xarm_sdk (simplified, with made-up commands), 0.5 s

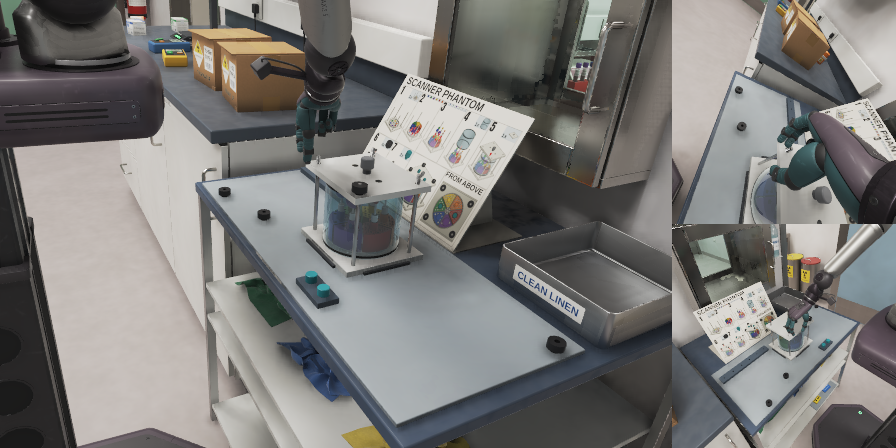R 419 92 979, 0 5 -100, 29 96 5, 36, tips 15 21 124, 23 72 125, 6 72 125, -10 40 66, -21 39 60. Base. Camera 48 -814 1317, 39 81 -44, 91 -41 6
arm.set_servo_cartesian([418.8, 92.1, 978.7, 177.2, -0.8, 163.3])
arm.set_gripper_position(322)
arm.move_thumb(15.4, 20.9, 124.3)
arm.move_index(23.4, 72.3, 125.5)
arm.move_middle(6.4, 72.3, 125.1)
arm.move_ring(-9.7, 39.8, 66.2)
arm.move_little(-21.3, 38.7, 59.8)
base.move(0.0, 0.0, 0.0)

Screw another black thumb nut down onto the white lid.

arm.set_servo_cartesian([382.3, 200.1, 912.2, 177.0, -0.8, 172.6])
arm.set_gripper_position(324)
arm.move_thumb(15.0, 20.6, 124.2)
arm.move_index(23.3, 72.2, 125.5)
arm.move_middle(6.4, 72.1, 125.2)
arm.move_ring(-9.8, 40.0, 65.5)
arm.move_little(-20.7, 38.8, 59.1)
base.move(-0.1, -0.1, 0.0)
